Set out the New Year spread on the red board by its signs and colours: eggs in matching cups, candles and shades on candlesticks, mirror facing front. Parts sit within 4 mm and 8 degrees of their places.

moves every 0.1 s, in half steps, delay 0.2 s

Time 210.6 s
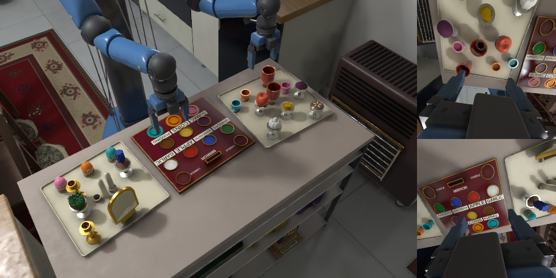C550 R462712445500600500415500447094e404660500 L543712523500600500415500447094e483673572

hold
B502500503
B508502509
L500500500 B516504517
R504502498 B522505523
B525505527
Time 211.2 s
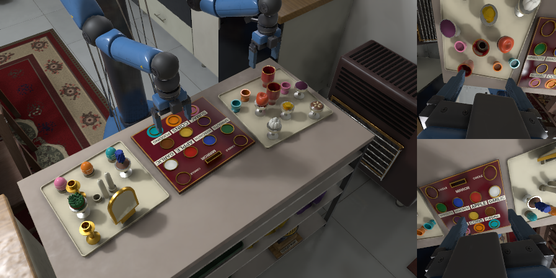C550 R465711445500600500416500445094e406660499 L545711524500600500416500445094e484673572

B524506526
B520505522
B513503515
hold
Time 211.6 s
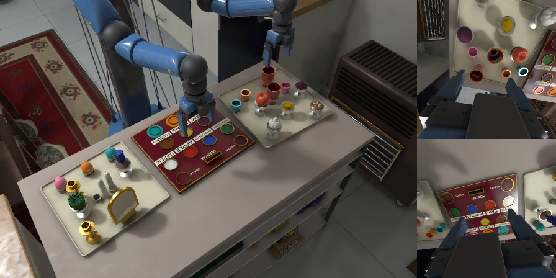C550 R486712443500600500421500439094e420660493 L558712528500600500421500439094e492673572

hold
hold
hold
hold
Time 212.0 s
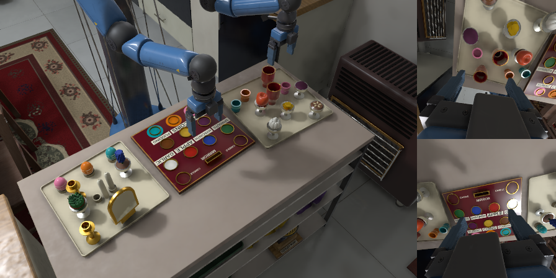C550 R489712443500600500422500438094e425660491 L560712530500600500422500438094e495673572

hold
hold
hold
hold
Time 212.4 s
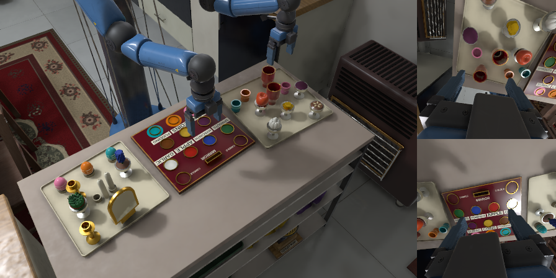C550 R489712443500600500422500438094e425660491 L560712529500600500422500438094e495673572

hold
R486500490498502500467 L502500500498500500476
R474502475496504500500 L510504498498500498500
R453504459496508500500 L516508496496500496500
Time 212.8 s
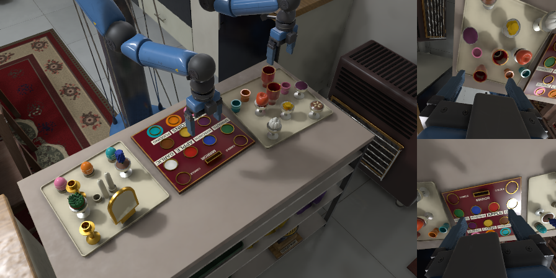C550 R489712443500600500422500438094e425660491 L560711530500600500422500438094e495673572

R433502445494512498500 L520508494494500496500
R423502434490514498500 L524510494492500494500
R419504430490514498500 L530512495490500492500
R417504430490514498500 L538516493488500490500
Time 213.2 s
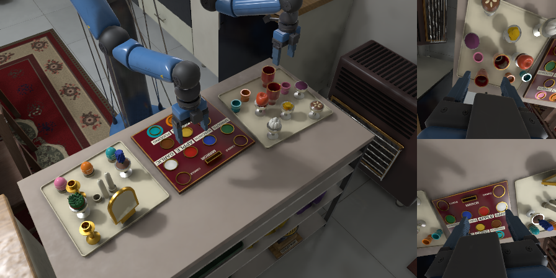C550 R477712433501600496417498444076e419663489 L564713528503600496422500438070e496672572

R419502430490514498500 L542518491486500490500
R419502432490514498500 L544518493486500490500
R419504432490514498500 L544518493486500488500
R419504430490514498500 L540518491488500490500
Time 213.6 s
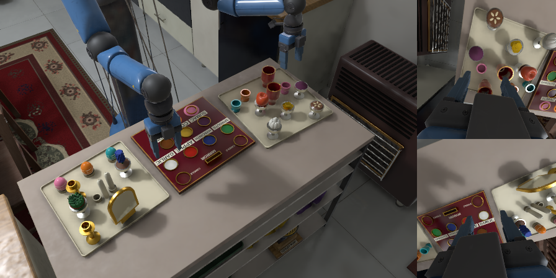C550 R459713417502599488412496453061e410666487 L572717527510599487422499438070e498672573

R419502430490514496500 L534514493490500490500
R419502430492512496500 L528512495490500492500
R419504430492512496500 L524512496492500494500
R419502430490514496500 L520508496494500494500
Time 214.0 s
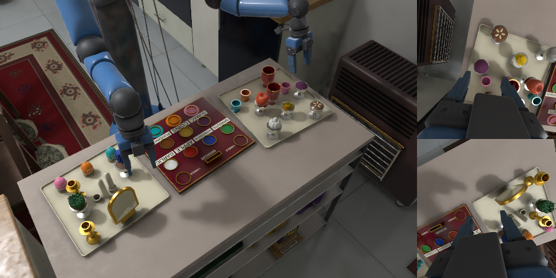C550 R443714403503598482408496462061e402667483 L580721525516596480422500438070e500671574

R419502430490514496500 L516506496494500496500
R417502432490514496500 L510504498496500498500
R419502432490514496500 L506502498498500498500
R423508434490512496500 L504502498
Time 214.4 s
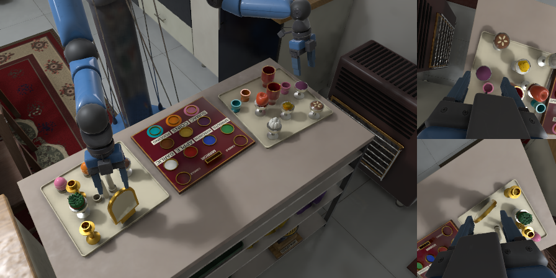C550 R423715385505597474404497473061e395665477 L585723525520594474422500438070e501671574

R429514441492512496500 L504502500498500498500
R445520455494510496500
R463522469496506498500
R480518484
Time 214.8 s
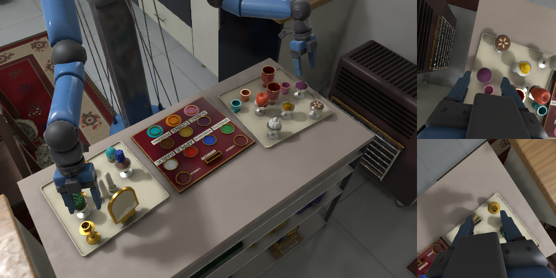C550 R406717371505595468402500483061e389661469 L586724524522594473422500438070e502670575

R492508492498502500500
L500500500
R500500500
R500500500
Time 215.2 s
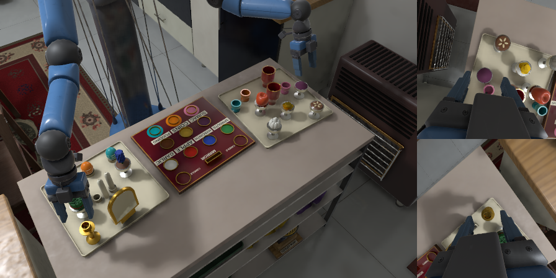C550 R402721368505594466401500485061e387658466 L586724524522594473422500438070e501670575

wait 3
R500504500 L500504500
R500518500e500520502 L500518500e500518500
R500534500e500540502 L500534500e500536500
R500542502e500546502 L500542500e500544500
